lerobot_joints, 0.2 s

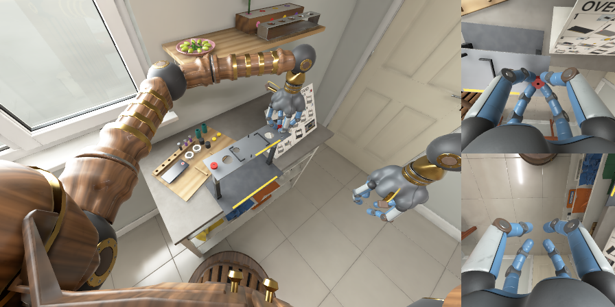R joints 91 84 -90 139 85 -95 47, 426 -410 249, 0 0 -100, 100 2 0, 38, tips 0 -29 179, 28 0 179, 0 29 178, -28 0 179. L joints 12 90 -86 85 89 -94 -99, 695 -88 297, 0 0 -100, 99 14 0, 20, tips 0 20 177, 20 0 177, 0 -20 177, -20 0 177. Torso joints 436. Base. Camera 109 12 813, 60 13 -79, 21 -98 0
{"right_j1.pos": 90.9, "right_j2.pos": 83.5, "right_j3.pos": -90.3, "right_j4.pos": 139.2, "right_j5.pos": 85.2, "right_j6.pos": -94.6, "right_j7.pos": 47.0, "right_grip.pos": 19, "right_thumb_x.pos": 0.0, "right_thumb_y.pos": -28.7, "right_thumb_z.pos": 179.0, "right_index_x.pos": 28.2, "right_index_y.pos": 0.2, "right_index_z.pos": 178.5, "right_middle_x.pos": 0.0, "right_middle_y.pos": 28.8, "right_middle_z.pos": 178.4, "right_ring_x.pos": -28.1, "right_ring_y.pos": 0.1, "right_ring_z.pos": 178.9, "left_j1.pos": 12.2, "left_j2.pos": 89.6, "left_j3.pos": -85.9, "left_j4.pos": 84.6, "left_j5.pos": 89.0, "left_j6.pos": -93.9, "left_j7.pos": -99.4, "left_grip.pos": 10, "left_thumb_x.pos": 0.0, "left_thumb_y.pos": 19.7, "left_thumb_z.pos": 177.0, "left_index_x.pos": 19.6, "left_index_y.pos": -0.2, "left_index_z.pos": 176.7, "left_middle_x.pos": -0.2, "left_middle_y.pos": -19.8, "left_middle_z.pos": 176.8, "left_ring_x.pos": -19.8, "left_ring_y.pos": 0.0, "left_ring_z.pos": 177.4, "t1.pos": 436.2, "forward.pos": 0.0, "left.pos": 0.0, "turn_left.pos": 0.0}

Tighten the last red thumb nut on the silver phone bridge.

{"right_j1.pos": 90.9, "right_j2.pos": 83.3, "right_j3.pos": -90.7, "right_j4.pos": 139.1, "right_j5.pos": 84.8, "right_j6.pos": -94.5, "right_j7.pos": 46.9, "right_grip.pos": 19, "right_thumb_x.pos": 0.0, "right_thumb_y.pos": -29.0, "right_thumb_z.pos": 179.1, "right_index_x.pos": 28.8, "right_index_y.pos": 0.2, "right_index_z.pos": 178.1, "right_middle_x.pos": 0.0, "right_middle_y.pos": 28.3, "right_middle_z.pos": 177.8, "right_ring_x.pos": -27.6, "right_ring_y.pos": 0.1, "right_ring_z.pos": 178.4, "left_j1.pos": 12.2, "left_j2.pos": 89.4, "left_j3.pos": -86.2, "left_j4.pos": 84.7, "left_j5.pos": 88.8, "left_j6.pos": -93.6, "left_j7.pos": -122.4, "left_grip.pos": 2, "left_thumb_x.pos": 0.0, "left_thumb_y.pos": 4.1, "left_thumb_z.pos": 168.2, "left_index_x.pos": -2.6, "left_index_y.pos": 1.4, "left_index_z.pos": 163.6, "left_middle_x.pos": 1.1, "left_middle_y.pos": 3.2, "left_middle_z.pos": 162.8, "left_ring_x.pos": 5.0, "left_ring_y.pos": -1.5, "left_ring_z.pos": 162.5, "t1.pos": 439.0, "forward.pos": 0.0, "left.pos": 0.0, "turn_left.pos": 0.0}
